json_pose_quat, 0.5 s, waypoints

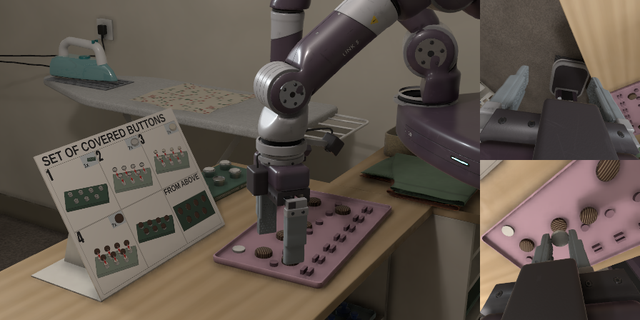R 316 -333 884, 0 0 -100, -95 -32 0, 28. L 535 191 1040, 0 0 -100, 0 -100 0, 94. Base. Camera 910 1104 1503, -31 -89 -33, -95 33 0
{"right": {"position": [0.316, -0.333, 0.884], "rotation": [0.000, 0.812, -0.584, -0.002], "gripper": 0.028}, "left": {"position": [0.535, 0.191, 1.040], "rotation": [0.000, 1.000, 0.000, -0.001], "gripper": 0.094}, "base": [0.000, 0.000, 0.000]}

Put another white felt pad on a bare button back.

{"right": {"position": [0.349, -0.531, 0.904], "rotation": [0.000, 0.859, -0.513, -0.006], "gripper": 0.025}, "left": {"rotation": [0.000, 1.000, 0.000, 0.000]}}
